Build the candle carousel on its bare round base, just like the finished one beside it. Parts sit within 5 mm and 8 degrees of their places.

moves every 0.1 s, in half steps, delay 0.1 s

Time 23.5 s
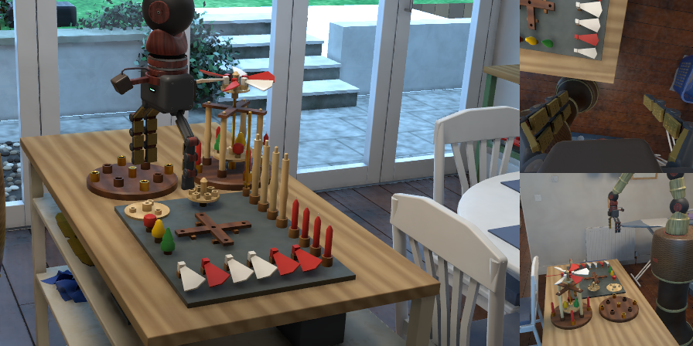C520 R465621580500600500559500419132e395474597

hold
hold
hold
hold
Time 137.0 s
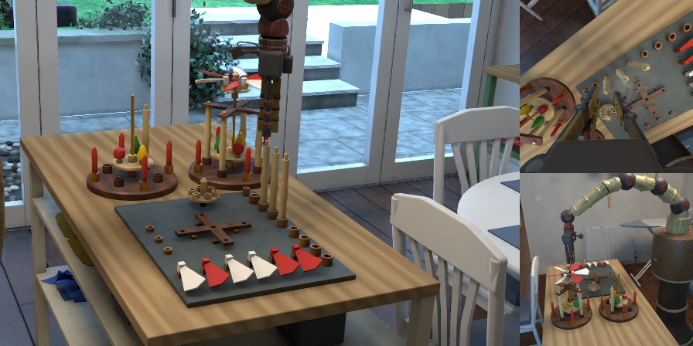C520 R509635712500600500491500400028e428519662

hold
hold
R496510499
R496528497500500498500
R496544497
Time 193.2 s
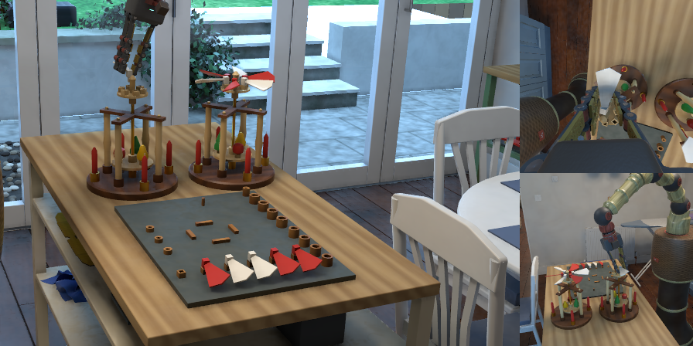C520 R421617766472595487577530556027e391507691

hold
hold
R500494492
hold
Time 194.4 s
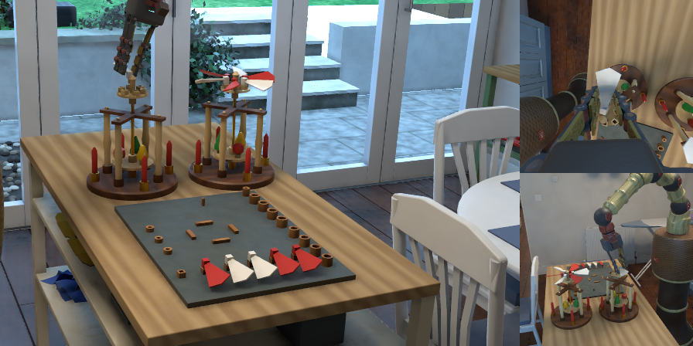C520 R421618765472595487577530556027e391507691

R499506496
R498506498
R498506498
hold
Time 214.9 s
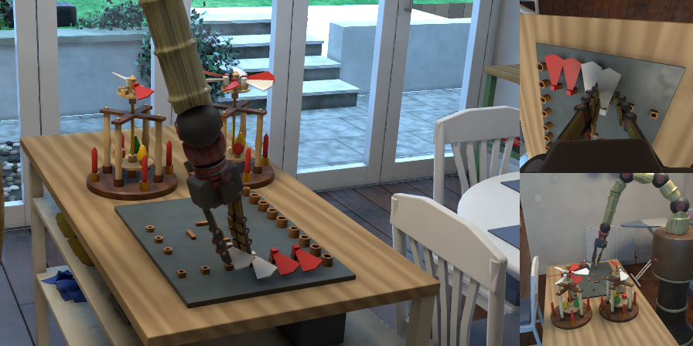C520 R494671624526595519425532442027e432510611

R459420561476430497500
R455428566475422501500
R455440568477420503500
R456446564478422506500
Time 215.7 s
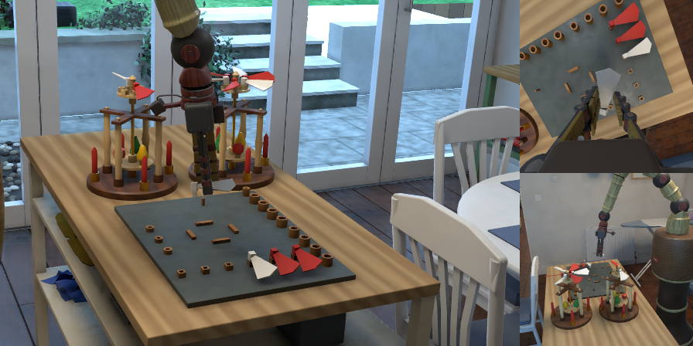C520 R478646648511599508513507401027e420486630

R453450570481412502500
R453454570484412501500
R455456570484410501500
R455456570484412499500
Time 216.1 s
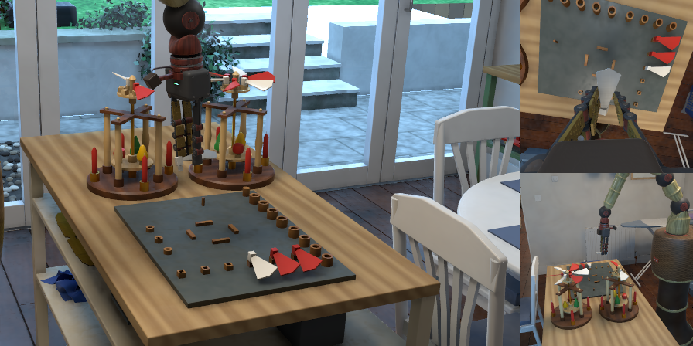C520 R469636662508600500568494427027e410479639

R455458570486412499500
R455458570485412501500
R455460568485412501500
R457460569484412501500
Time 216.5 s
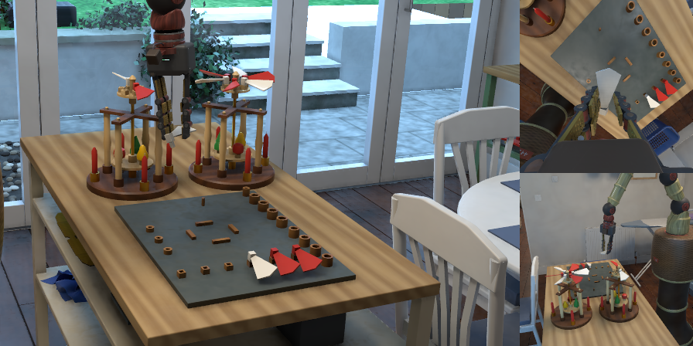C520 R460628677511599494598488482027e399474647

R455464568484412501500
R455464568483412503500
R455466568485412503500
R457466569485412503500
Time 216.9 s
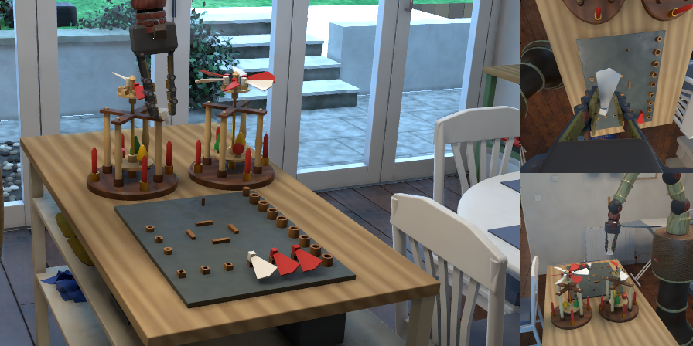C520 R451620691516598489589490544027e390471654

R457468569483412505500
R457468569483412505500
R455470568481412504500
R455472568480414506500
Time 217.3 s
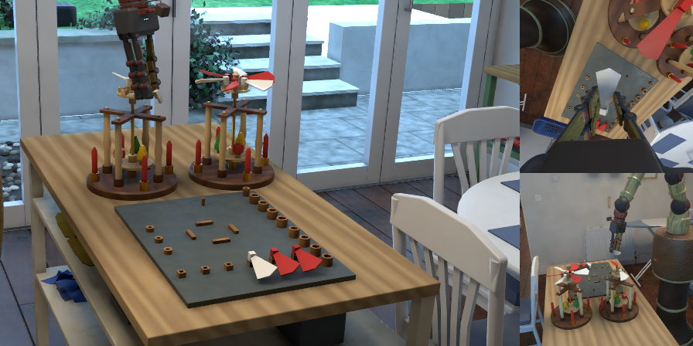C520 R441614706521597488547501589027e381470659

R455474568480414508500
R457478569480414508500
R457480569480412508500
R455484568478412510500
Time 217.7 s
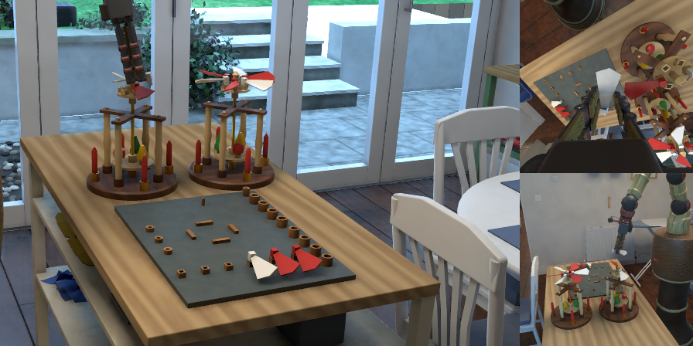C520 R432609720524596487487516598027e375470664

R455490568477414512500
R457496567475416511500
R461510559477424512500
R465520552480434510500
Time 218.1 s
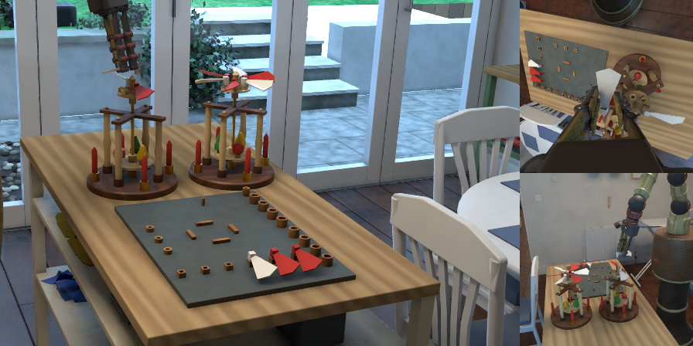C520 R423608735526596486433528569027e371473672

R475534533486454507500
R487542516493474505500
R496534501
R501516496
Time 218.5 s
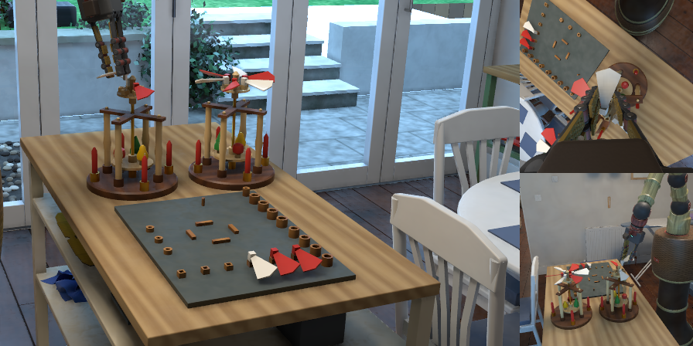C520 R417615743526595484413531538027e370479680

R501500496502500500500
R499496496
hold
hold
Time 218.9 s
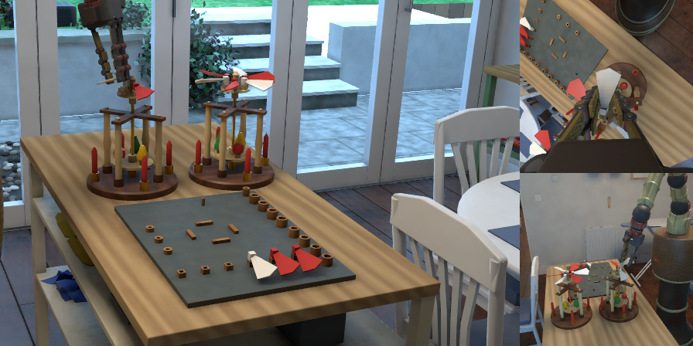C520 R417617743526595484412530538027e370480681

hold
R501496494
hold
R501496494
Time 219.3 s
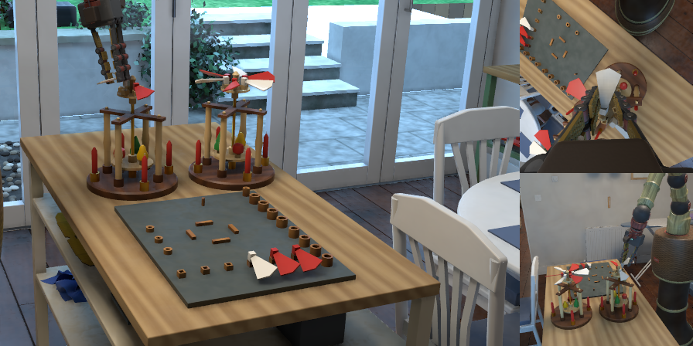C520 R417617743526595484412530538027e370480681

hold
hold
R499502494
R500506490
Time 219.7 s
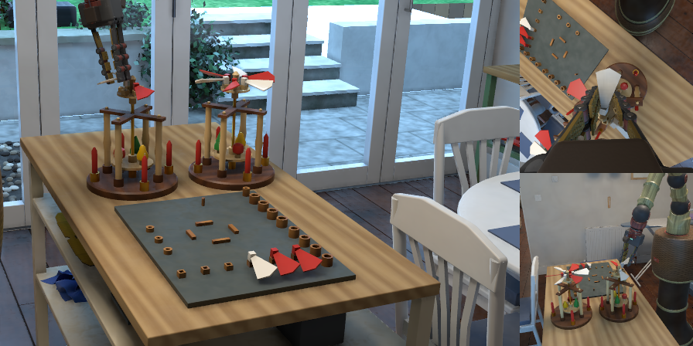C520 R418617743526595484412530538027e370480681

R500508490
R501506494
R498506498
R498506498
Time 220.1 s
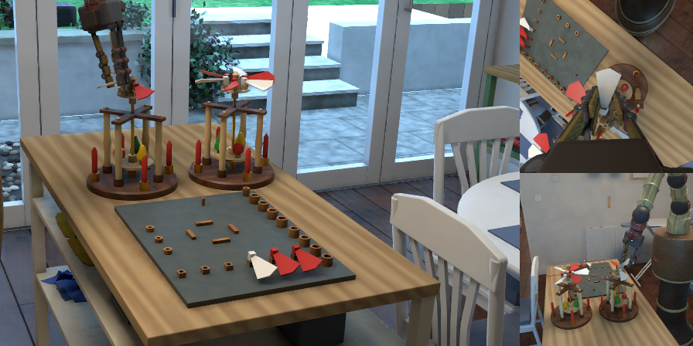C520 R418619742526595484412530538027e371480681

R498504498
hold
hold
hold
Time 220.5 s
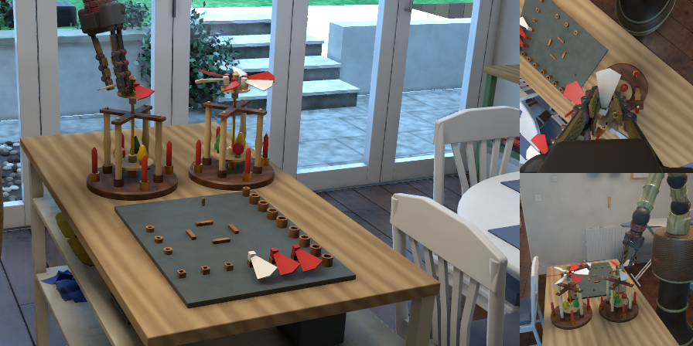C520 R418620742526595484412530538027e371481682

hold
R501500496
R501506496500500500510
R499506496
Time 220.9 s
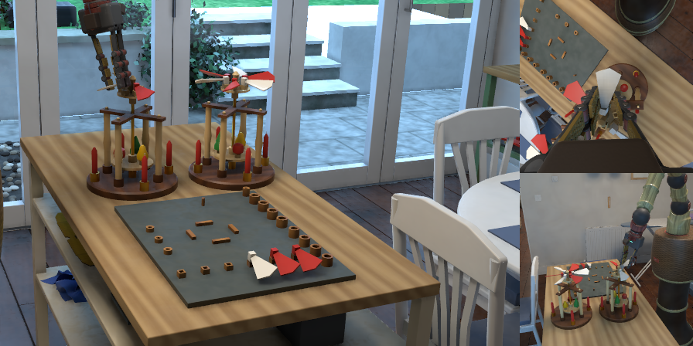C520 R418621742526595484412530538027e371481682

R498502498
R498498498
hold
hold
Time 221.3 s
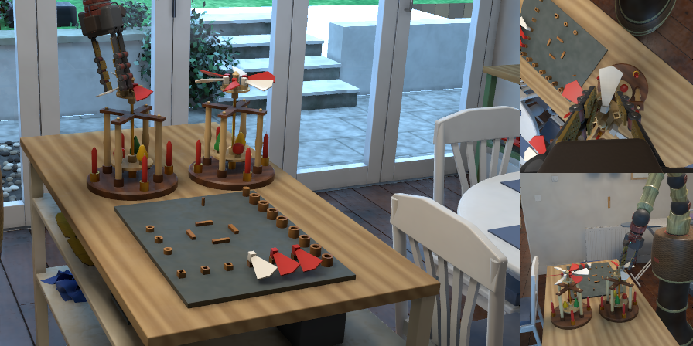C520 R418622742526595484412530538037e371482683

hold
hold
hold
R494472501
R489448502502502498500
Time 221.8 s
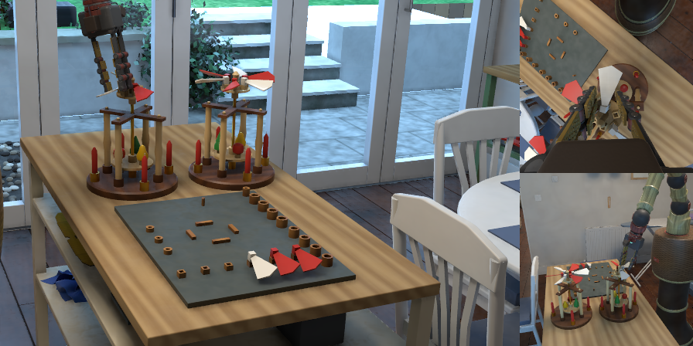C520 R418622742526595484412530538037e371482683

R495434493507516497500
R508444473511534494500
R526460456516554491500
R539476443520570490500
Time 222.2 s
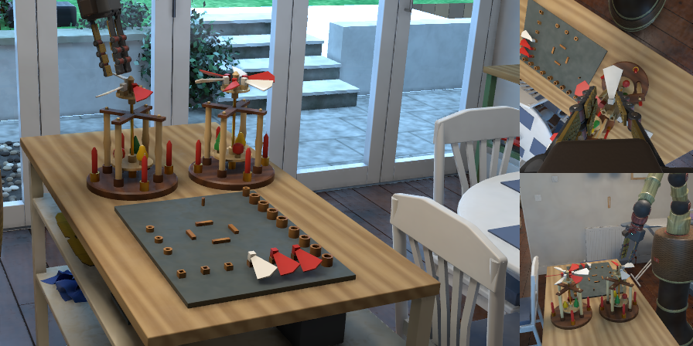C520 R418611739526595486420530553037e369476677

R546490436524580491500
R547498430526586491500
R548504426524588491500
R549508424522590490500
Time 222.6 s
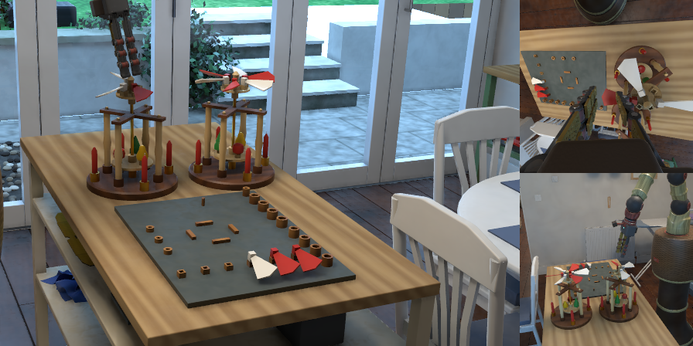C520 R428610727524596488464520591037e372471668

R551512425522590490500
R550516427522590492500
R551518425522590494500
R551520425520590494500
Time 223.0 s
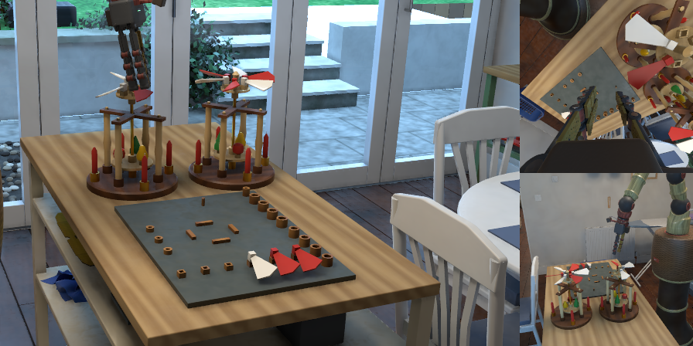C520 R438613713522597489526505596037e378470662

R552520425520590494500
R552522427519590496500
R552526425519590498500
R552526425517590497500
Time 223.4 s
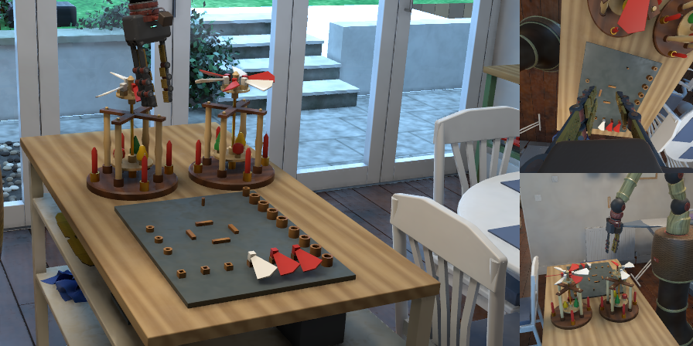C520 R449618698517598491578492562037e386471656

R552528427516590499500
R550530427516592499500
R550530427516592499500
R550532427516590499500
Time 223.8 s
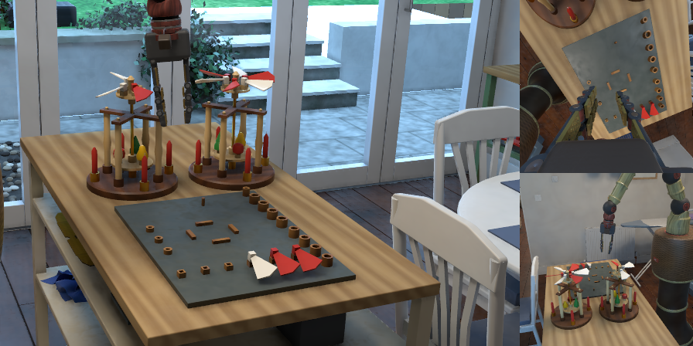C520 R460625684512599493599488501037e396475650

R550532427516590499500
R552534427516590501500
R552536427516590501500
R552538427516590501500
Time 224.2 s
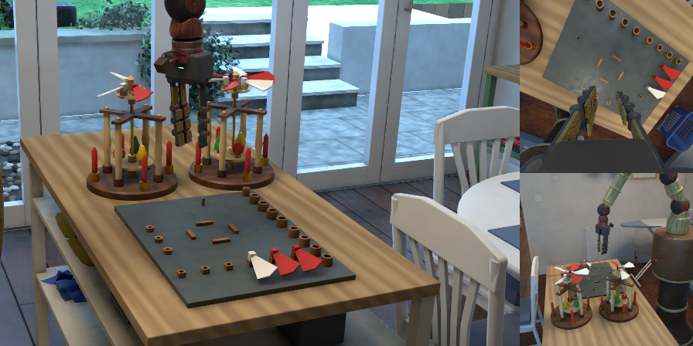C520 R471632669508600499580493440037e406479643

R550540427516590501500
R550540429516590499500
R552542429517590495500
R552544429520590494500
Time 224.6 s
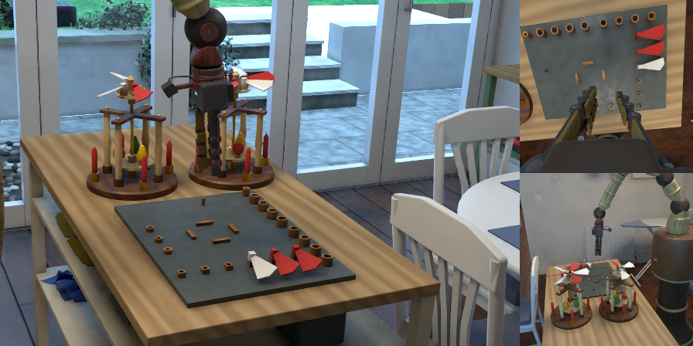C520 R483641655508599506528504404037e417486634

R550548429522590492500
R550552429524588493500
R550560429524588493500
R552566429525586497500
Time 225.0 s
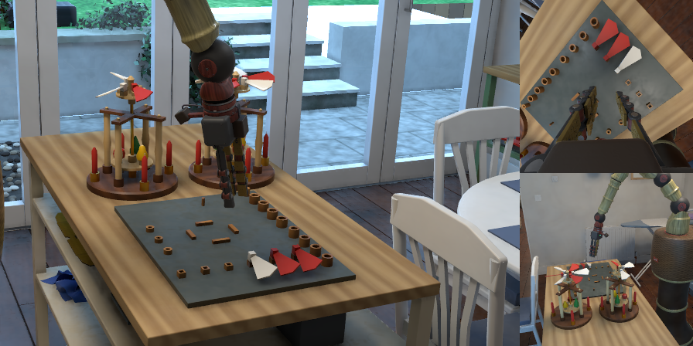C520 R494652641518597514466520408037e425494624

R546574436522578501500
R540574447520566502500
R521568466514544503500
R510552484506522501500
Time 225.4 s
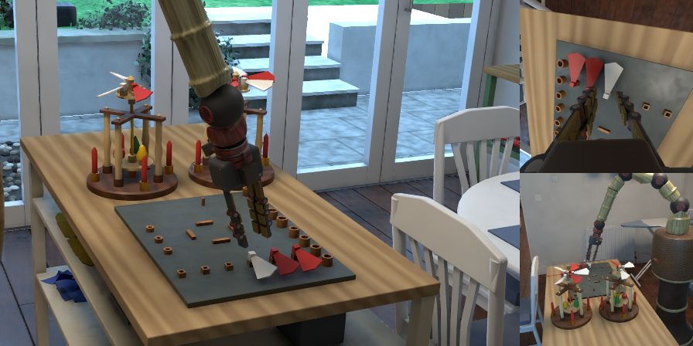C520 R504668628524595518425530441037e434508614

R500528498502506498500
hold
R496496501
hold
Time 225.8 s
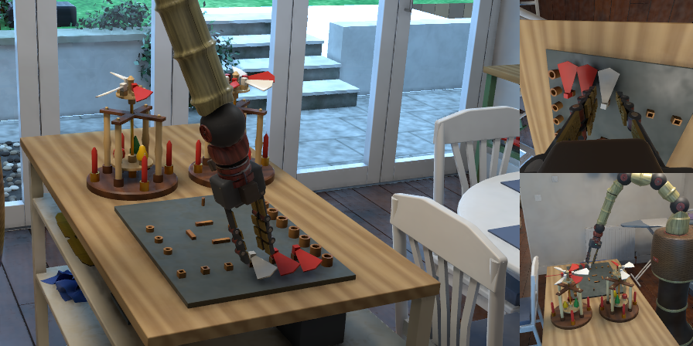C520 R505673627525595519422531446037e436515612

hold
hold
hold
R495498505
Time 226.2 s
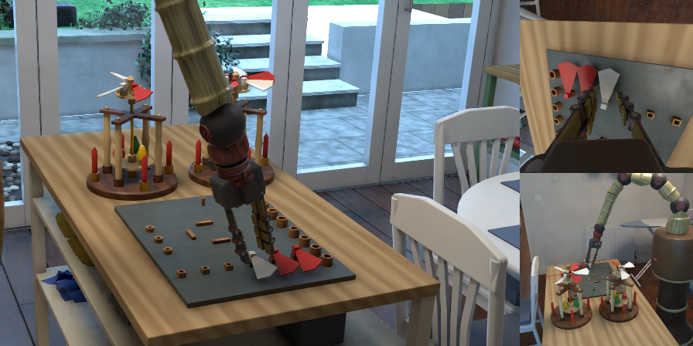C520 R505673627525595519422531446037e436515612

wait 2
Re530490504
Re530490504
Re530490504
R496496501
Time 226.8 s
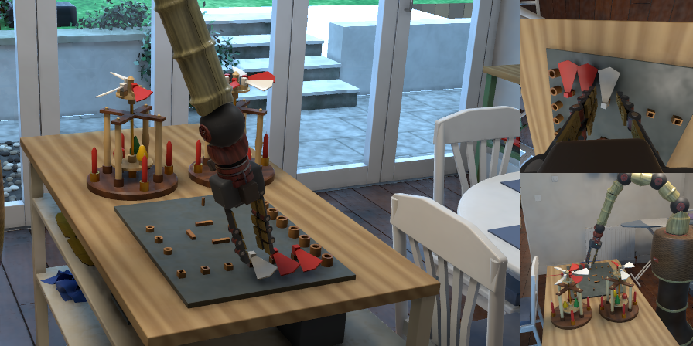C520 R505673628525595519422531446037e436516613

hold
R496502501
R497514504
R501524504
R503526507
R503518505498500498486
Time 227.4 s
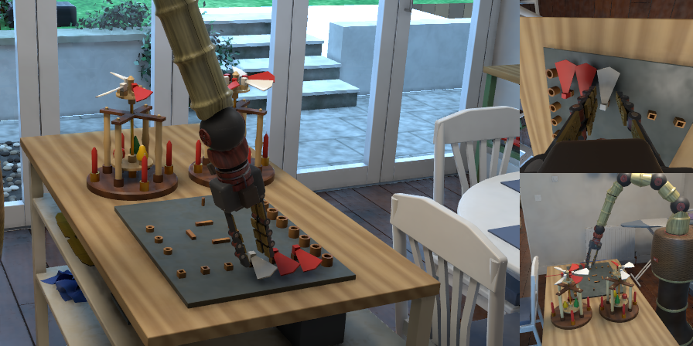C520 R505676628525595519422531446037e437518613

R499508504
R496500501
R498496500
hold
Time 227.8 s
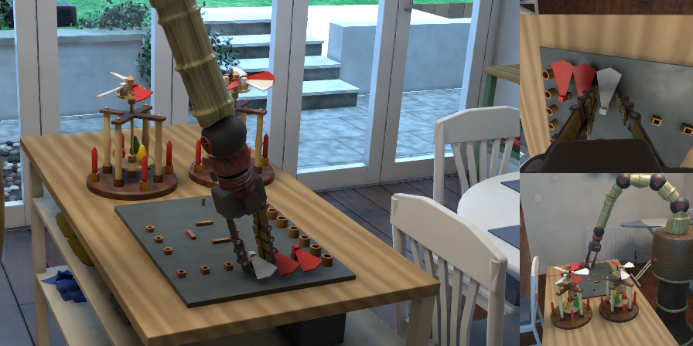C520 R506679629526595518422532446037e438521614

hold
hold
hold
R496490501500500500495
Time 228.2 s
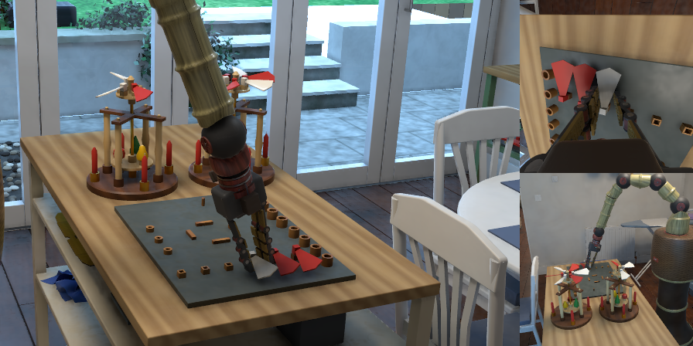C520 R506679629526595518422532446027e438521614

R496476501
R495460505500498500500
R491448512500496500500
R484440529500492500500
